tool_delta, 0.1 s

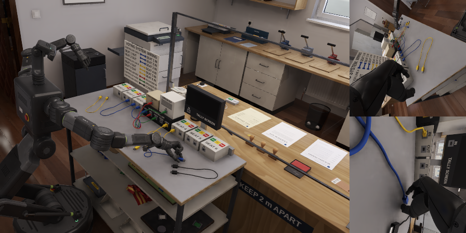R 123 1068 1408, 67 69 -28, 38 0 92, 17, tips 15 24 124, 15 69 125, 6 43 74, -10 40 66, -21 39 60. L -597 867 2173, 26 94 23, -67 0 74, 20, tips 15 -22 124, 15 -71 126, 7 -43 74, -10 -40 66, -21 -39 59. Base. Camera 1941, 4 49 87, 100 -9 0

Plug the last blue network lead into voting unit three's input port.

R500500500500500500495t500504500i499495500m500500499r500500500l501500500 L500500500500500500501t500500500i500500500m500500500r500500500l500500499 B500500500
